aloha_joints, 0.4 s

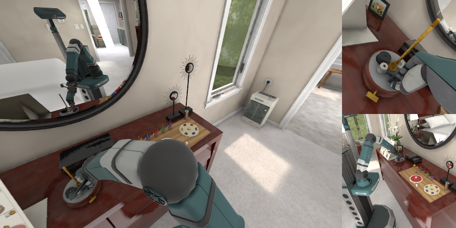R joints -65 29 103 11 10, 295 557 59, -9 6 -99, 55 84 0, 3, tips 15 34 124, 16 58 126, 7 45 63. Torso joints 489. Base. Camera 27 173 675, 80 0 -60, 0 -100 0
[-1.137, 0.501, 1.798, 0.187, 0.181, 0.03, 0.015, 0.034, 0.124, 0.016, 0.058, 0.126, 0.007, 0.045, 0.063, 0.489, 0.000, 0.000, 0.000]

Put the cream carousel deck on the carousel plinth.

[-1.136, 0.502, 1.797, 0.188, 0.181, 0.09, 0.015, 0.029, 0.124, 0.015, 0.062, 0.126, 0.006, 0.045, 0.063, 0.489, 0.000, 0.000, 0.000]
